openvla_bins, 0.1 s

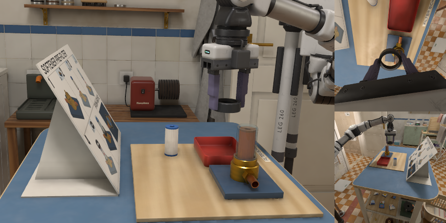R 125 -19 857, -3 97 25, 89 -9 45, 57. Base. Camera 371, 3 -97 -24

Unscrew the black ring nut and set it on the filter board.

122 136 132 127 158 136 110 128 128 128
